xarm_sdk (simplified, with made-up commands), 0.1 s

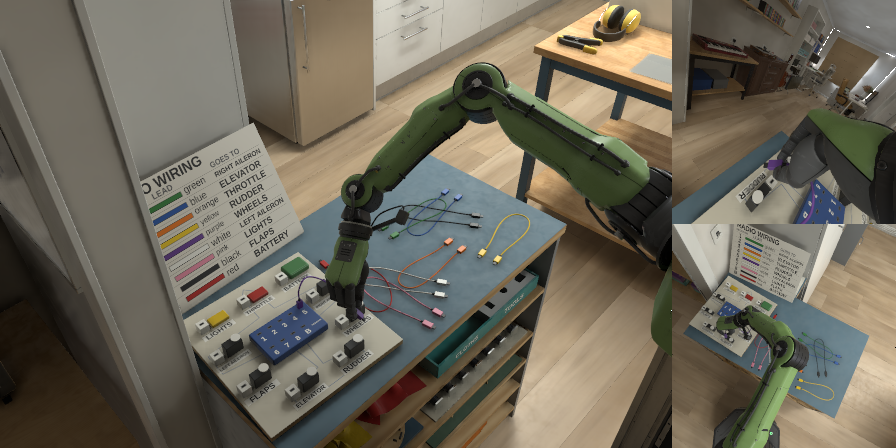R 479 -406 1027, 5 21 -98, 78 61 17, 1, tips 15 34 124, 17 57 126, 7 44 63, -10 42 56. Base. Camera 824 313 1941, -30 -69 -66, -90 44 -4
arm.set_servo_cartesian([479.0, -406.2, 1027.2, 170.1, -7.7, 129.4])
arm.set_gripper_position(12)
arm.move_thumb(14.8, 34.0, 124.4)
arm.move_index(17.2, 56.7, 125.9)
arm.move_middle(6.7, 44.2, 62.6)
arm.move_ring(-9.8, 42.4, 56.2)
base.move(0.0, 0.0, 0.0)

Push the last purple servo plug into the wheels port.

arm.set_servo_cartesian([493.5, -403.4, 1015.0, 167.3, 0.8, 127.1])
arm.set_gripper_position(0)
arm.move_thumb(16.3, 49.1, 119.5)
arm.move_index(18.8, 41.9, 120.5)
arm.move_middle(6.6, 44.2, 62.5)
arm.move_ring(-9.8, 42.4, 56.1)
base.move(0.1, 0.0, 0.0)
